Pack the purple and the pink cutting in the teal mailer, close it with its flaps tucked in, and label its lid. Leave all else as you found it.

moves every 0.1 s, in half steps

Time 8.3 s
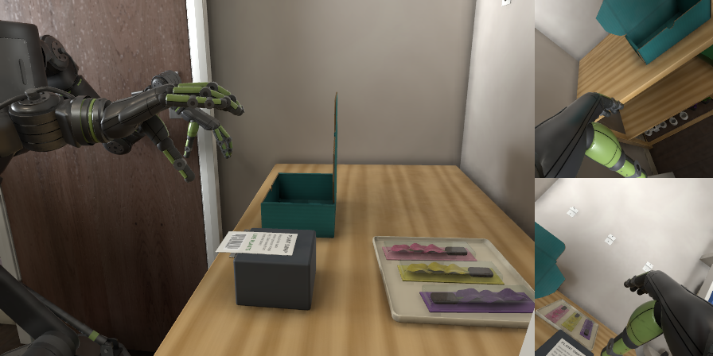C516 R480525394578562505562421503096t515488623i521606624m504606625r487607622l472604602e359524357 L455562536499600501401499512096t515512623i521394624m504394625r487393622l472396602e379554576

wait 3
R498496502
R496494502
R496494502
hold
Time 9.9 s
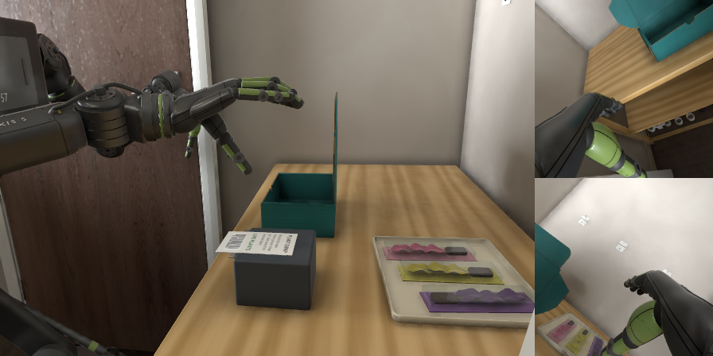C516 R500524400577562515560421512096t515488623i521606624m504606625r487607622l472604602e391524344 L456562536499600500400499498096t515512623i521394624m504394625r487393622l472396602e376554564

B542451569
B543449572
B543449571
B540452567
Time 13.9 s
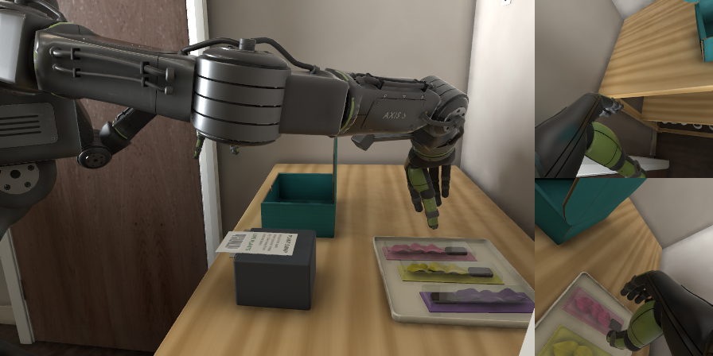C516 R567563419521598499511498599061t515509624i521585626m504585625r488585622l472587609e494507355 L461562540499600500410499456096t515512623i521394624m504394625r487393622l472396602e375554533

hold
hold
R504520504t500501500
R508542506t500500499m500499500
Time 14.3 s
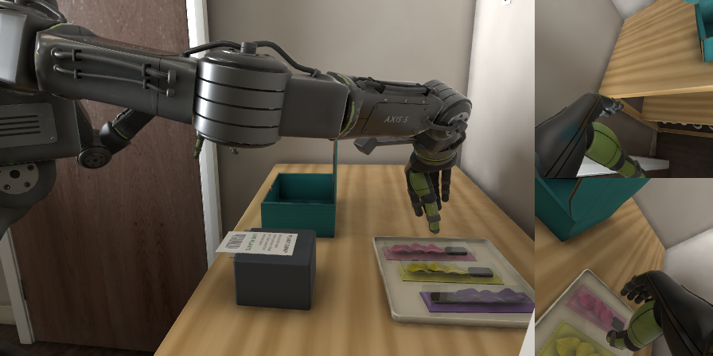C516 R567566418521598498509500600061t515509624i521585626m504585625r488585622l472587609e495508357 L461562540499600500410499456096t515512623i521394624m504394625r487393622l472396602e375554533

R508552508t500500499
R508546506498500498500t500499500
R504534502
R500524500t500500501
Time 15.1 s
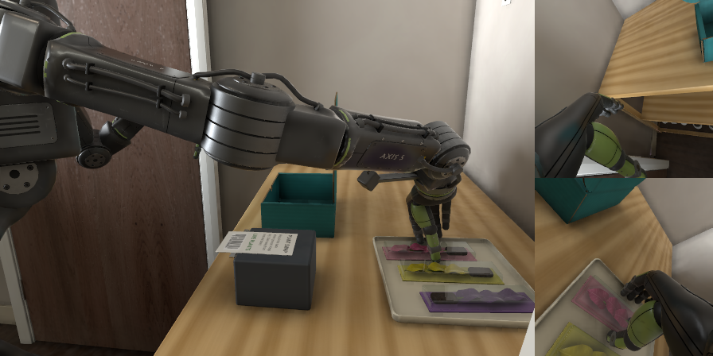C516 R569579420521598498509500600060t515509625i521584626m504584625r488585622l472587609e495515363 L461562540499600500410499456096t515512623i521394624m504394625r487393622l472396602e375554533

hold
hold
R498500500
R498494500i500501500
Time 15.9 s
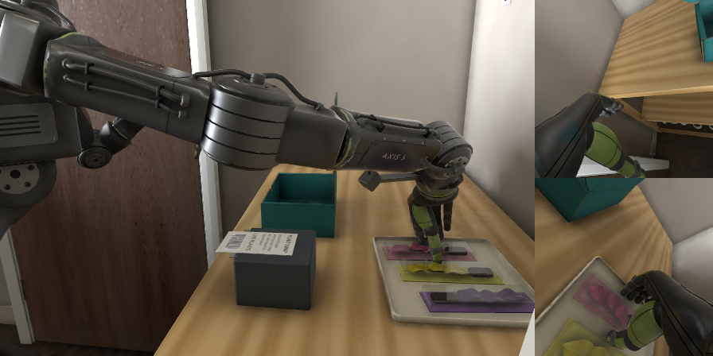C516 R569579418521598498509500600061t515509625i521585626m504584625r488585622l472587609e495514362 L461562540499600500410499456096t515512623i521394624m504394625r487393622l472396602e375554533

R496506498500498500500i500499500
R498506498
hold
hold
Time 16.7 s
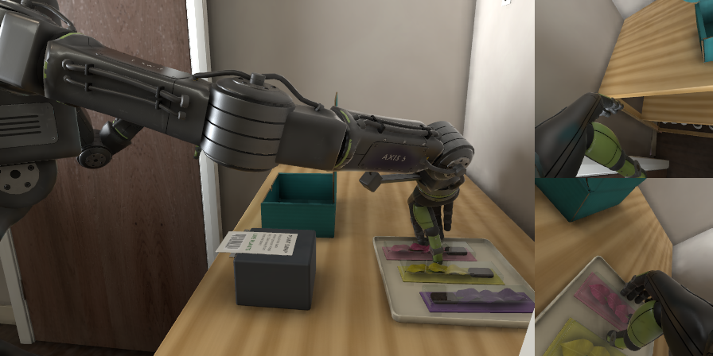C516 R569579418521598498508500600060t515509625i521583625m504584625r488585622l472587609e495514362 L461562540499600500410499456096t515512623i521394624m504394625r487393622l472396602e375554533

R497502490i500501500
R496506494
hold
R498506498
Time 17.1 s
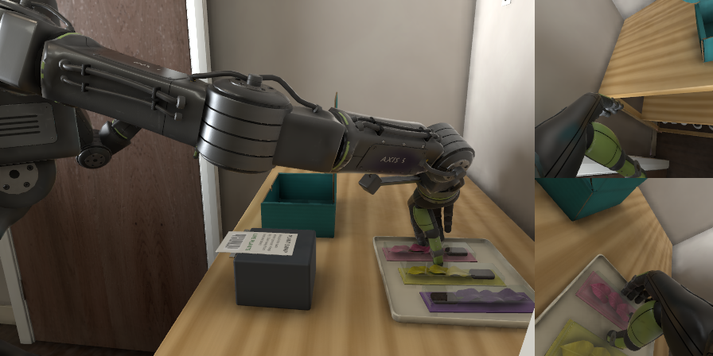C516 R569579417521598499508500600060t515509625i521585625m504584625r488585622l472587609e494515361 L461562540499600500410499456096t515512623i521394624m504394625r487393622l472396602e375554533

hold
hold
R498500504
R500496508498502500500
R499496514
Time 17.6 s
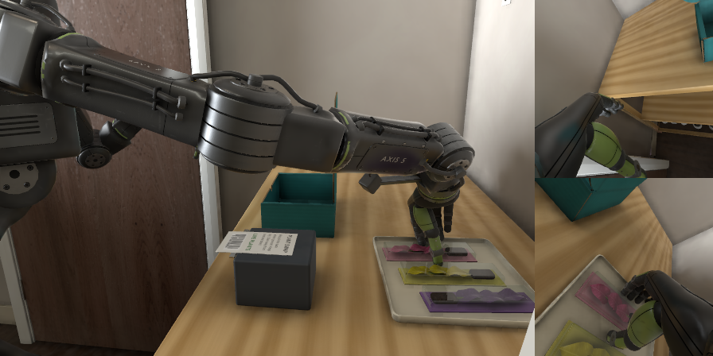C516 R569579417521598498509500600060t515509625i521584625m504584625r488585622l472587609e495515362 L461562540499600500410499456096t515512623i521394624m504394625r487393622l472396602e375554533

R499496516
hold
R498498502
R498498500
hold
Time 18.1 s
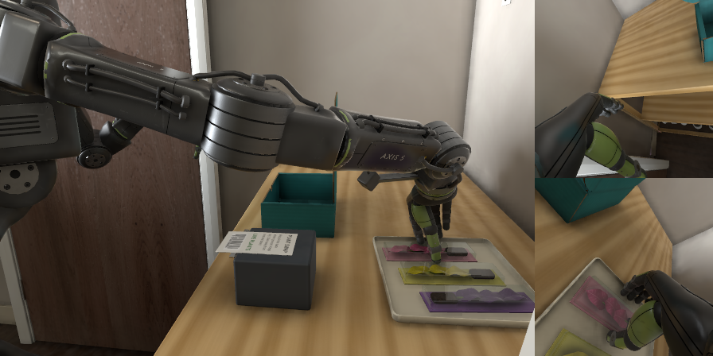C516 R569579420521598498509500600060t515509625i521584625m504584625r488585622l472587609e495515363 L461562540499600500410499456096t515512623i521394624m504394625r487393622l472396602e375554533

Rt500504500i500495500m500495500r500495500l500495500
hold
Ri500495500m500495500r500495500
Rt500504500i500495500m500495500r500495500l500496500
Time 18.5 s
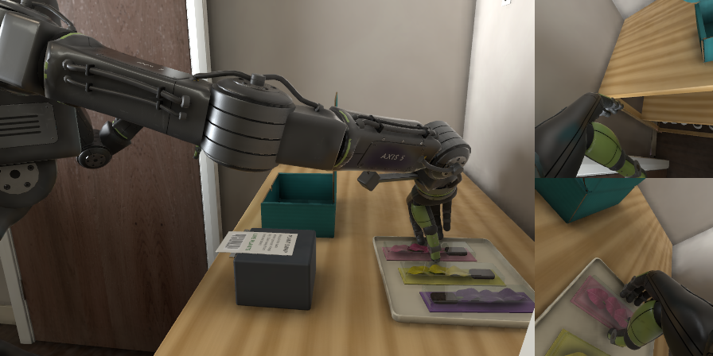C516 R569579420521598498509500600052t515513625i521580625m504580625r488580622l473582609e495515363 L461562540499600500410499456096t515512623i521394624m504394625r487393622l472396602e375554533

Ri500495500m500495500r500495500l500496500
Rt500504500i500495500m500495500r500495500l500496500
Rt500504500i500495500m500495500r500495500l500496500
Rt500500499i500495500m500500499r500495500l500496500
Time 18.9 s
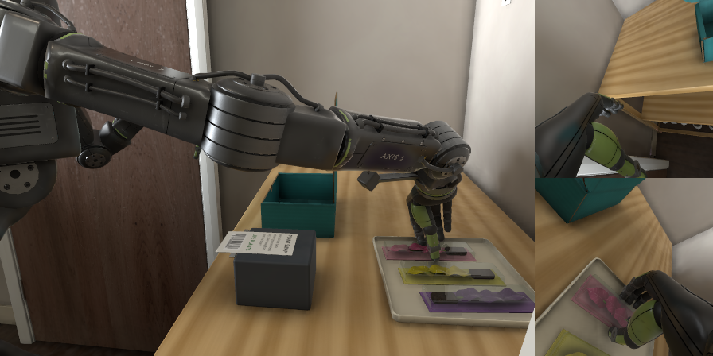C516 R569579420521598498509500600045t515515625i521574625m504574626r488573622l472576609e495515363 L461562540499600500410499456096t515512623i521394624m504394625r487393622l472396602e375554533

Rt500502500i500499500m500499500r500495500l500494500
Rt500507499i500499499m500498499
Rt500513498i500497499m500497499r500499500
Ri500496499r500499499
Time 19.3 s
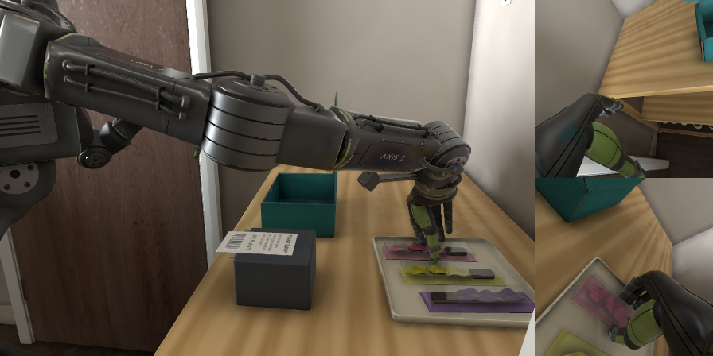C516 R569579420521598498509500600043t516516624i521574625m504574625r487572622l472571609e495515363 L461562540499600500410499456096t515512623i521394624m504394625r487393622l472396602e375554533

Ri500495500m500497500r500498499l500499500
Rm500496500
Rt499510499r500499500
Rm500496499
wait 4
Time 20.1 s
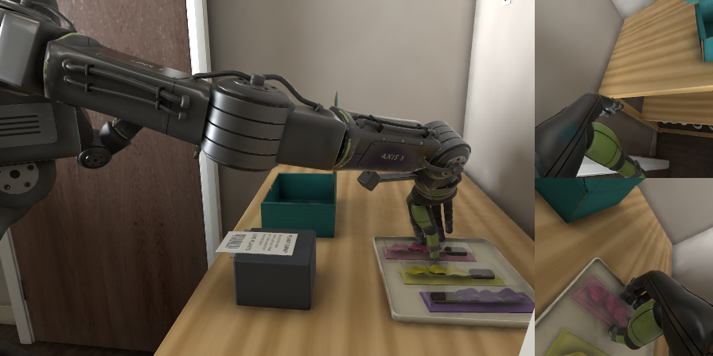C516 R569579420521598498509500600042t516517624i521574626m504574626r487572622l472571609e495515363 L461562540499600500410499456096t515512623i521394624m504394625r487393622l472396602e375554533

R498476500e502482494
R498450500
R498428500
R490422497500502500500
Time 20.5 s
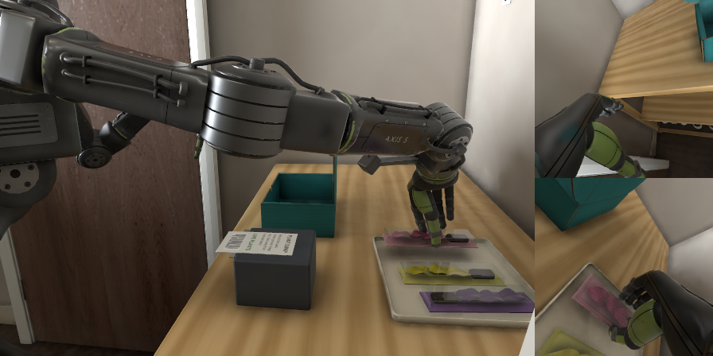C516 R569571419521598498509500600042t515517624i521574626m504574626r487572622l472571609e495510360 L461562540499600500410499456096t515512623i521394624m504394625r487393622l472396602e375554533

R467428486500512500500
R440442472498524502500
R418458467498532502500
R408466469500534502500e451462411
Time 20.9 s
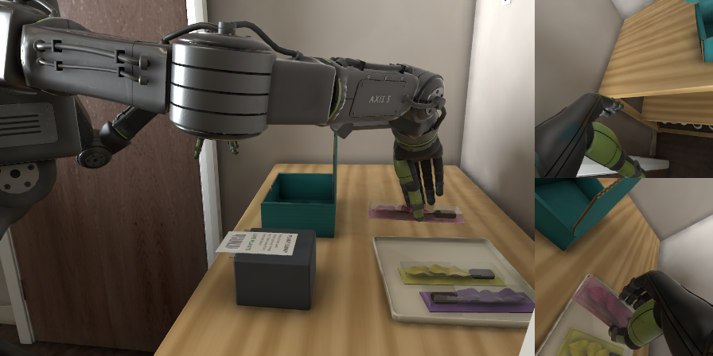C516 R558558414520598493524502597042t515517624i521574626m504574626r487572622l472571609e489502344 L461562540499600500410499456096t515512623i521394624m504394625r487393622l472396602e375554533

R403470474500536502500
R403472478500536504500
R405476486500536504500
R408480493498536502500
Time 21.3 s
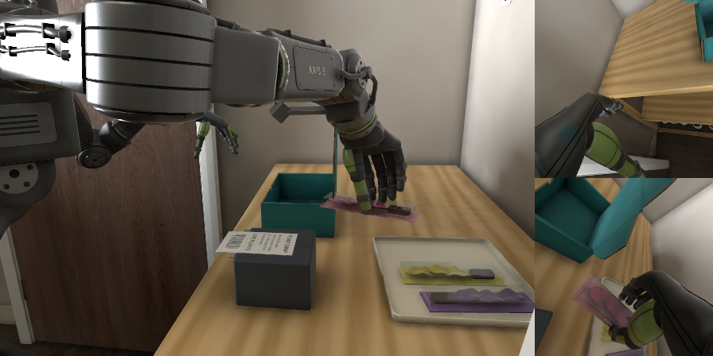C516 R540554409517598489545503589042t515517624i521574626m504574626r487572622l472571609e479497329 L461562540499600500410499456096t515512623i521394624m504394625r487393622l472396602e375554533

R412484503498536502500
R417486509498538502500
R425490520500538502500
R432494530500536500500
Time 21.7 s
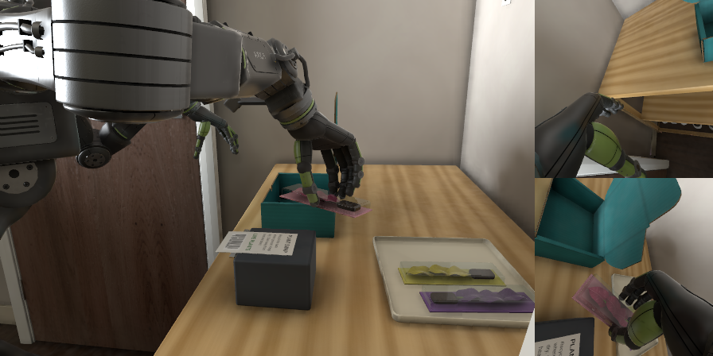C516 R520551410512598483570504571042t515517624i521574626m504574626r487572622l472571609e477496327 L461562540499600500410499456096t515512623i521394624m504394625r487393622l472396602e375554533

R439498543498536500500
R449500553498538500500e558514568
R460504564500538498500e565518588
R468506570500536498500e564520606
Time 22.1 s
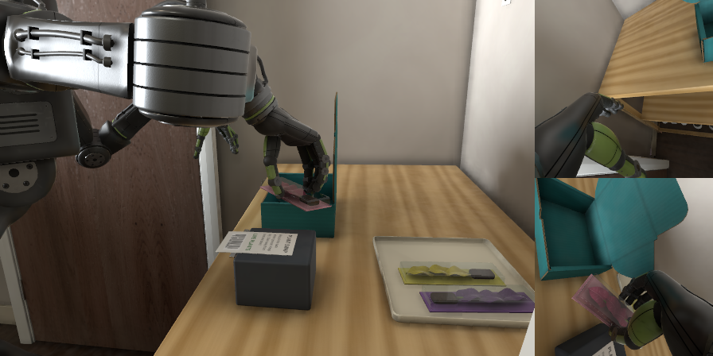C516 R509551421508598479586504550042t515517624i521574626m504574626r487572622l472571609e488500341 L461562540499600500410499456096t515512623i521394624m504394625r487393622l472396602e375554533

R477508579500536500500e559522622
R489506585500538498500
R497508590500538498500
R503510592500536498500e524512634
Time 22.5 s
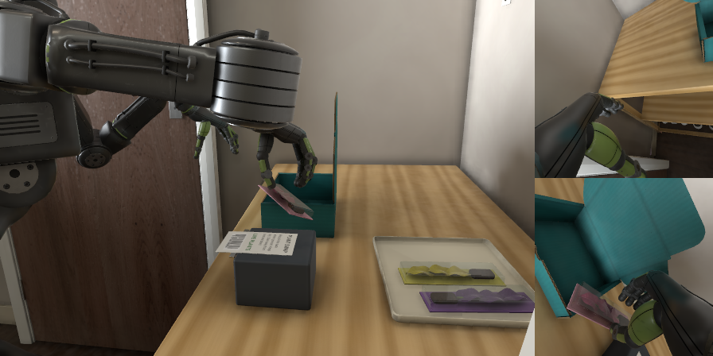C516 R506553436503597478596503528037t515520624i521572625m504572625r487572622l472571609e499505368 L461562540499600500410499456096t515512623i521394624m504394625r487393622l472396602e375554533

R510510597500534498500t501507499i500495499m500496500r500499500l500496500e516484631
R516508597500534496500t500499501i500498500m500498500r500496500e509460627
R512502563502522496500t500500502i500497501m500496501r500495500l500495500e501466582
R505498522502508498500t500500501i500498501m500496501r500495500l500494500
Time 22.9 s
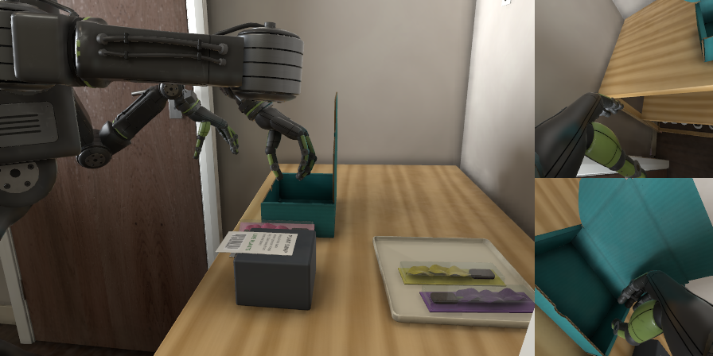C516 R509555456499597477600502503026t515527624i521567625m504568625r487569622l472567609e501500392 L461562540499600500410499456096t515512623i521394624m504394625r487393622l472396602e375554533

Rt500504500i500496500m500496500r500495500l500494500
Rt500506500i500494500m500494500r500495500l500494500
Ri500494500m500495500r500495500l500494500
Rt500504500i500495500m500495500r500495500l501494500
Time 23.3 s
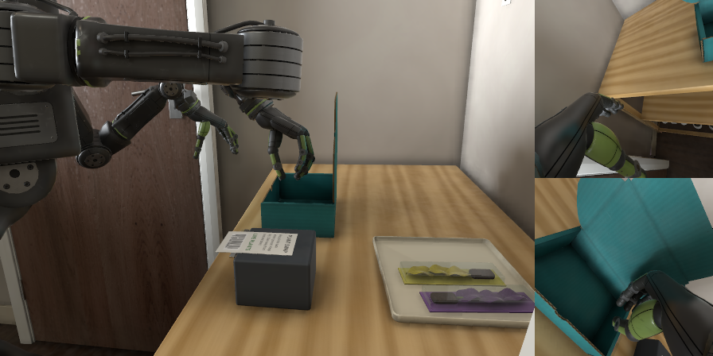C516 R509555457499598478600501501014t515532625i521561626m504561626r487562622l472559610e501499392 L461562540499600500410499456096t515512623i521394624m504394625r487393622l472396602e375554533

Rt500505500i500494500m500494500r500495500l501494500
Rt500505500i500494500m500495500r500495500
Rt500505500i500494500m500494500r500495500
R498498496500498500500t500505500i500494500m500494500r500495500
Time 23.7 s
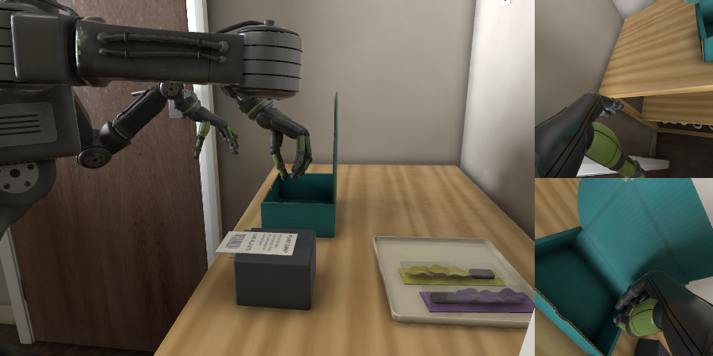C516 R509555457499598478600501502002t515537625i521554626m504554626r487555622l473553610e501499392 L461562540499600500410499456096t515512623i521394624m504394625r487393622l472396602e375554533

R496498492502490500500t500505500r500496500
R495498486504482502500t500502499m500499499r500497500
R491500477508474502500t500507498i500496499m500498499
R490500473510466503500t501510497i499494498m500498499
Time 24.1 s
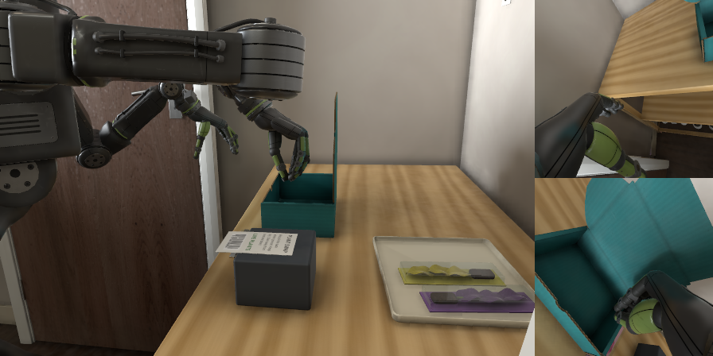C516 R509555456500598480599502511000t515540624i521551626m504551625r487551622l473553610e501499386 L461562540499600500410499456096t515512623i521394624m504394625r487393622l472396602e375554533

R488502471508462502500t501511496i499494497m500497499
R490500473508462502500t500503499i499497499m500499500
R490500473510462503500i500497499
R490500471510464503500t501503499
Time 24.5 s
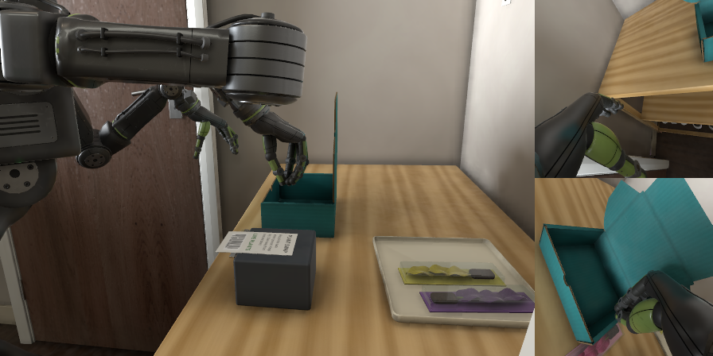C516 R506556450503599488591502541000t515542624i521552626m504550625r487551622l473553610e500499370 L461562540499600500410499456096t515512623i521394624m504394625r487393622l472396602e375554533

R490502471508464504500e482494427
R490502471508462504500e478492425
R490500473510462503500e474494428
R488502473510462503500
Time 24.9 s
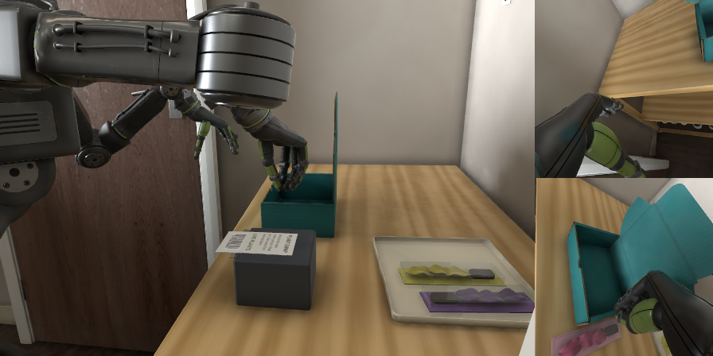C516 R504557444503600495576501565000t515541624i521551626m504549625r487551622l473553610e495498354 L461562540499600500410499456096t515512623i521394624m504394625r487393622l472396602e375554532

R490500473508462504500
R490502471508464504500
R490500471510464503500
R488502473508462502500
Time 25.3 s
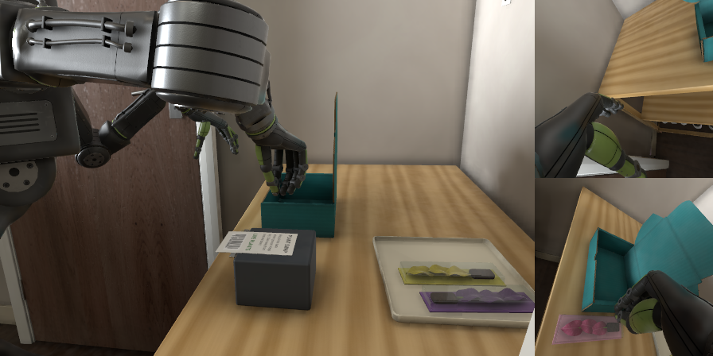C516 R502557439502600501559498581000t515542624i521551626m504549625r487551622l473553610e488497341 L461562540499600500410499456096t515512623i521394624m504394625r487393622l472396602e375553532

R490502473508462504500
R490502473508462504500
R492502473508464502500
R491500477508466502500t500503499
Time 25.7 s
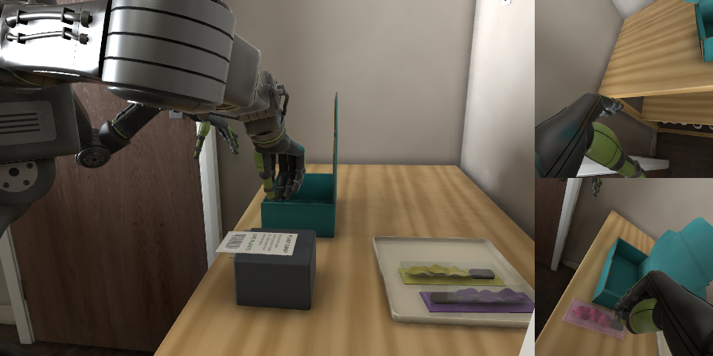C516 R500558434498600507534494594000t515542624i521551626m504549625r487551622l473553610e482495333 L461562540499600500410499456096t515512623i521394624m504394625r487393622l472396602e375553532

R493498482508472502500
R495498486506480500500
R494500492502488500500
hold
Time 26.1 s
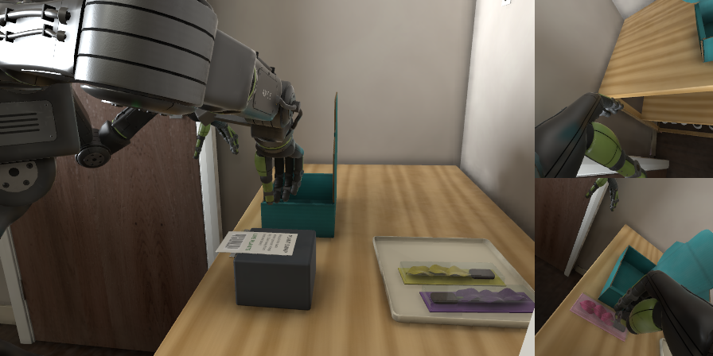C516 R499558431495599512517489598000t515541624i521551626m504549625r487551622l473553610e480495330 L461562540499600500410499456096t515512623i521394624m504394625r487393622l472396602e375553532

hold
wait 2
Rt501504499
R498500500
hold
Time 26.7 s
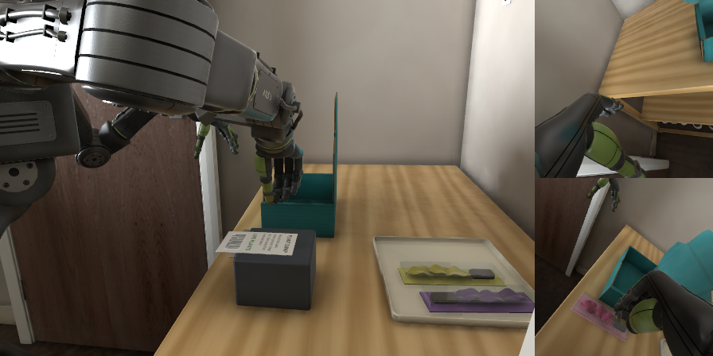C516 R499558431495599512516489598000t515541624i521551626m504549625r487551622l473553610e480495330 L461562540499600500410499456096t515512623i521394624m504394625r487393622l472396602e375553532

hold
hold
Rt500503499i500498499
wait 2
Rt501504499i499496499
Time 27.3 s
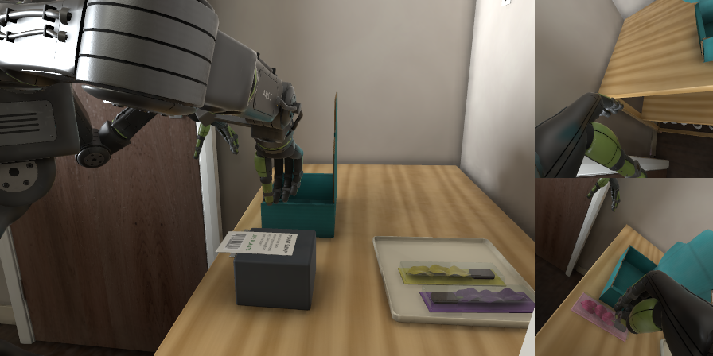C516 R499558431495599512516489598000t515542624i522552626m504549625r487551622l473553610e480495330 L461562540499600500410499456096t515512623i521394624m504394625r487393622l472396602e375553532

R498512500t501503499i499498499m500501500r500501500l500501500
R498538500502500500500t500497500i500503500m500506500r500506500l499505500
R496556502504500500500t500491500i500509500m500511500r500507500l499510500
R496562502504498498500t501491500i500512501m500511500r501507499l500507500
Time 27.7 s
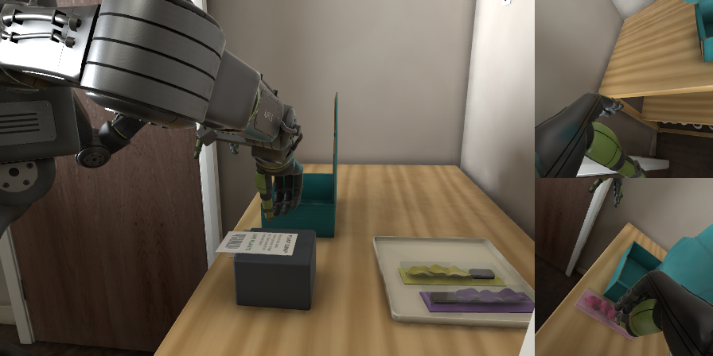C516 R499565431495599513516488598001t514538624i521553626m504555625r487556622l472558610e480498331 L461562540499600500410499456096t515512623i521394624m504394625r487393622l472396602e375553532

R498554502i500511500m500508500r500508500l500506500
R498538500502500498500t500496500i500505499l500505500e507510510
R498526500e506504506
R498520500
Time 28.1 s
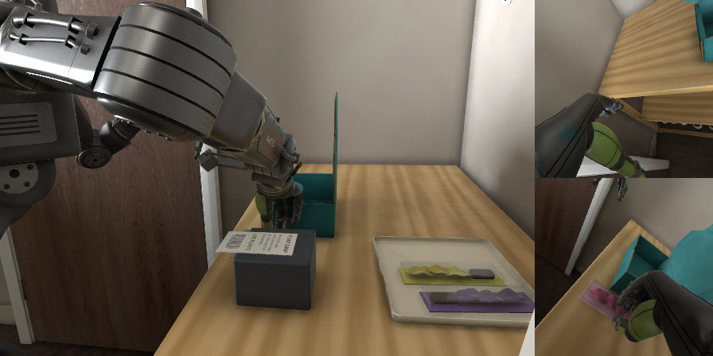C516 R499575431495599515516486598017t515531624i521562625m504563625r487563622l472565610e482500333 L461562540499600500410499456096t515512623i521394624m504394625r487393622l472396602e375554532

R498516500
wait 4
R498500500
hold
hold
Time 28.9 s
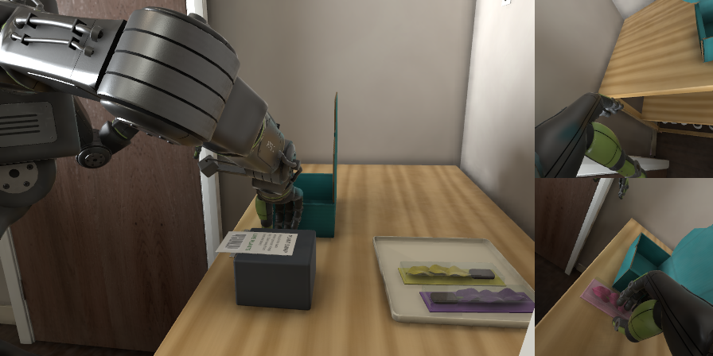C516 R499577431496599515516486598017t515531624i521562625m504563625r487564622l472566610e482501334 L461562540499600500410499456096t515512623i521394624m504394625r487393622l472396602e375554533

Rm500500501
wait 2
R496502496496500500500
R496500494492500502500
R497498490486500501500
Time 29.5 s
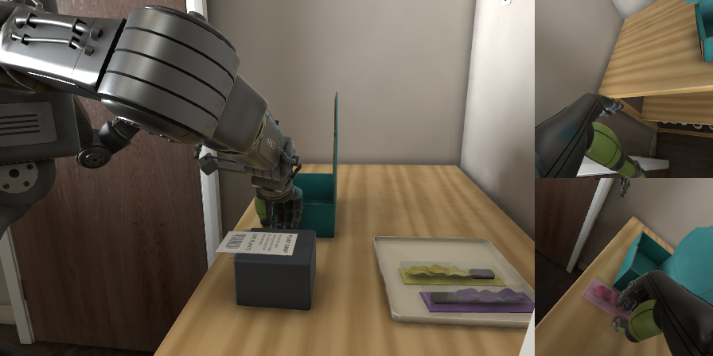C516 R499577431496599513516488598017t515531624i521562625m504563626r487564622l472566610e482501334 L461562540499600500410499456096t515512623i521394624m504394625r487393622l472396602e375554533

R497500486482500503500
R495500484478500503500
R495500482478500503500
R495500482478500503500
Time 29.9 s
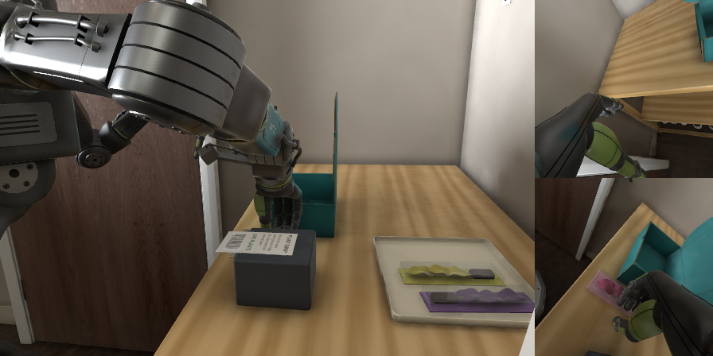C516 R498576427494600497516504599017t515531624i521562625m504562625r487564622l472566610e484499335 L461562540499600500410499456096t515512623i521394624m504394625r487393622l472396602e375554533

R497500484480500501500
R497498490484500501500
R496496494488500501500
R496498496
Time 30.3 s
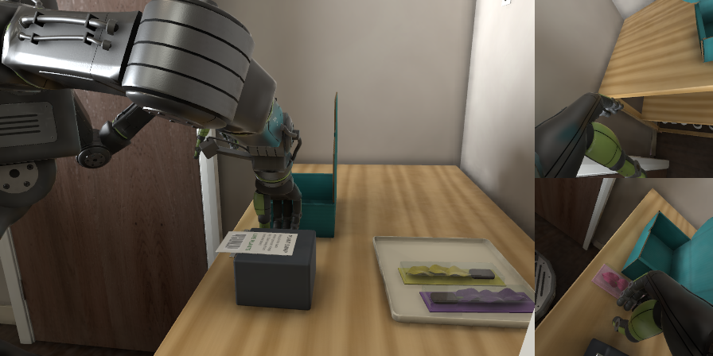C516 R497577424493599486516515598017t515531624i521562625m504563626r487564622l472566610e486499337 L461562540499600500410499456096t515512623i521394624m504394625r487393622l472396602e375554533

hold
R498498498498500500500
hold
hold
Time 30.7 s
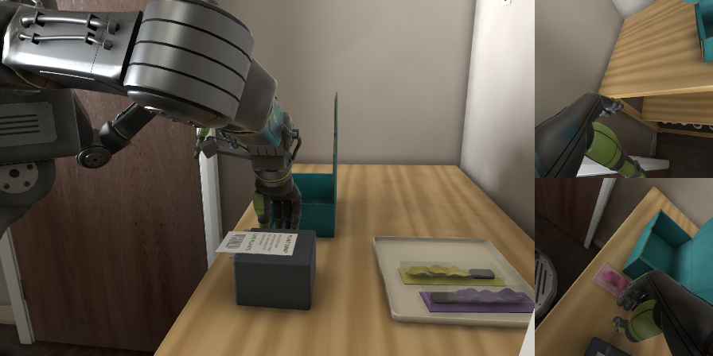C516 R497577424493599485516516597017t515531624i521562625m504563626r487564622l472566610e486499338 L461562540499600500410499456096t515512623i521394624m504394625r487393622l472396602e375554533

R504494502506500496500t500488500i500512500m500512499r500510500l501510500
R508492506510502495500t500478500i500520500m500519499r500517500l498521500
R514492507512502493500t500480500i500520500m500516500l499519500
R518494507512502493500m500512500r500512500l501511499
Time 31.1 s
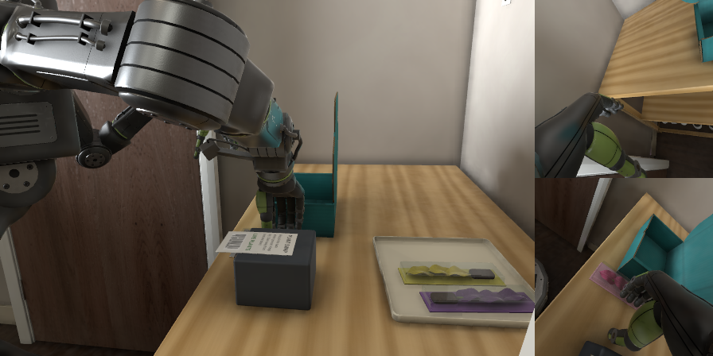C516 R500576426496600492517508598056t515511624i521582625m504581625r487580622l471586610e485499336 L461562540499600500410499456096t515512623i521394624m504394625r487393622l472396602e375554533

R523496509510502495500i500506500r500508500
R525496512510502495500i500502500
R525496514508502494500
R521498511506500496500
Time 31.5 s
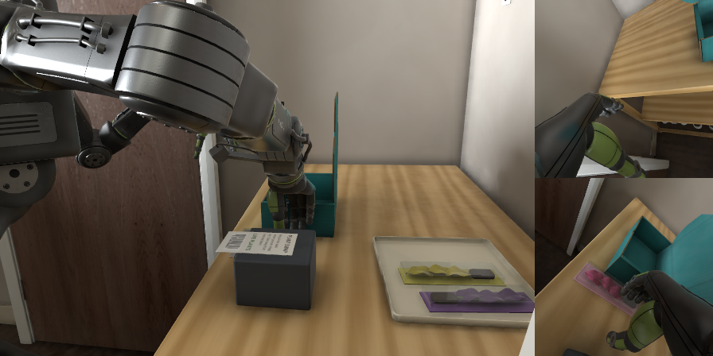C516 R506575428500600499519501598062t515508624i521586625m504585625r487586622l473588609e485499336 L461562540499600500410499456096t515512623i521394624m504394625r487393622l472396602e375554533

R515498513504500498500
R511498513
R505498514
R503498514
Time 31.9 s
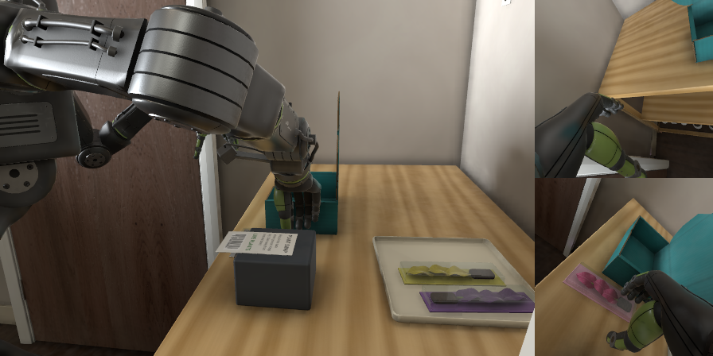C516 R508576431500600500519500598062t515508624i521586625m504585625r487586622l473588609e486500339 L461562540499600500410499456096t515512623i521394624m504394625r487393622l472396602e375554533

R499498514
R499498510
R500498508
R500498506
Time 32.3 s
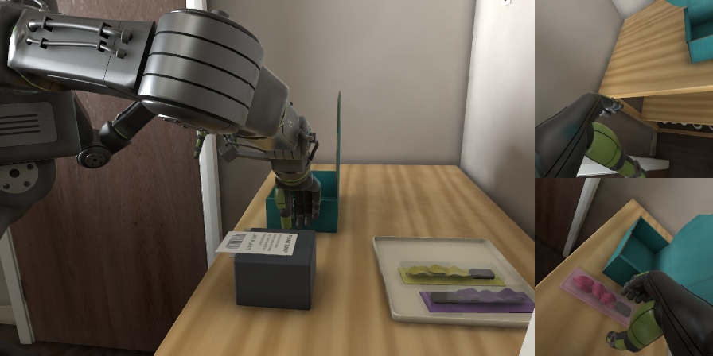C516 R508576433500600500519500598062t515508624i521586625m504585625r487586622l473588609e487501341 L461562540499600500410499456096t515512623i521394624m504394625r487393622l472396602e375554533

R500498504
hold
hold
hold
R498496504500498500500t500495500i500505500m500506500r500505500l500503500
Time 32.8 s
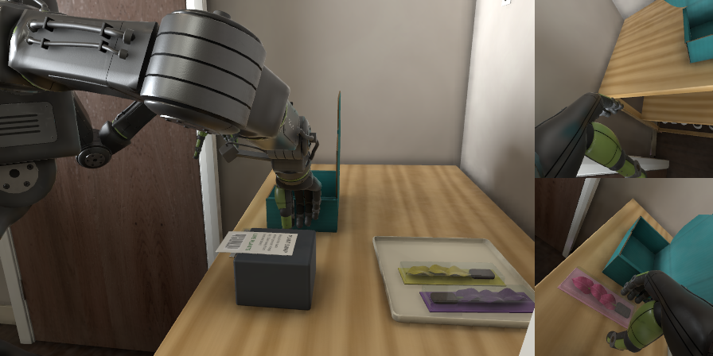C516 R509576434500600500519500598063t515508624i521586625m504585625r487586622l473588609e488501341 L461562540499600500410499456096t515512623i521394624m504394625r487393622l472396602e375554533

R498496508
R497498510
R493498510l500502499
R486498507
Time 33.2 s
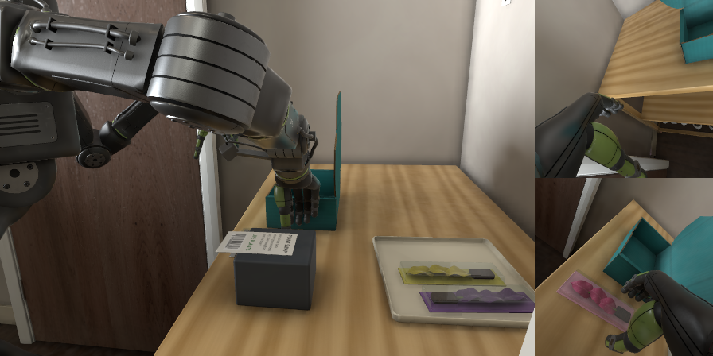C516 R508575436500600500518500598072t515503624i521590625m504591625r487591622l473591608e489501342 L461562540499600500410499456096t515512623i521394624m504394625r487393622l472396602e375554533

R478500505
R474506504l500501500
R472508504
R478512503m500499500
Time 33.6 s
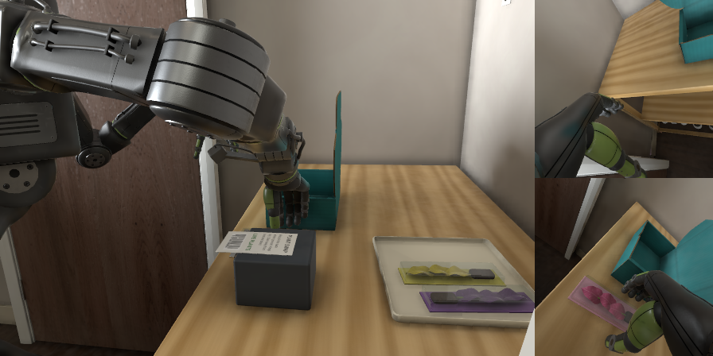C516 R503577437500600500518500598073t515503624i521590625m504591625r487591622l472593608e489502343 L461562540499600500410499456096t515512623i521394624m504394625r487393622l472396602e375554533

R484514501
R490512501
R494510500
hold
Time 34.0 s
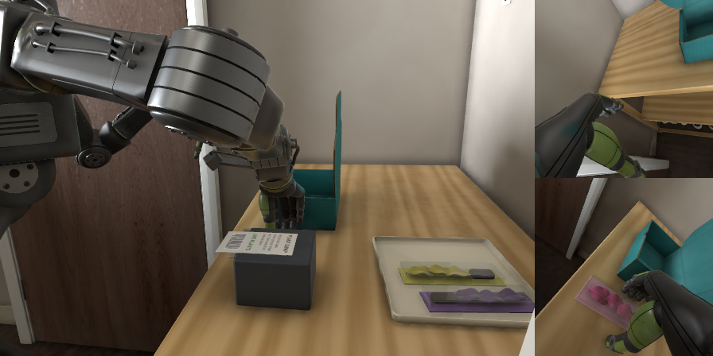C516 R501580437500600500518500598072t515503624i521590625m504590625r487591622l472592608e489504343 L461562540499600500410499456096t515512623i521394624m504394625r487393622l472396602e375554533

hold
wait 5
Rt500506500i500495500m500495500r500496500l500495501
hold
Rt500505500i500495500m500495500r500496500l500494501
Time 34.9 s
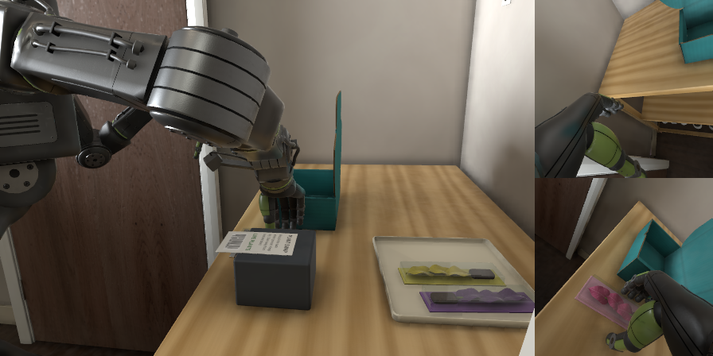C516 R501580437500600500518500598064t515507624i521587625m504586625r487588622l473588609e488504343 L461562540499600500410499456096t515512623i521394624m504394625r487393622l472396602e375554533

Rt500505500i500495500m500495500r500495500l500495500
Rt500505500i500495500m500495500l500495500
Rt500505500i500495500m500495500r500495500l500496500
Rt500504500i500495500m500495500r500495500l500496500
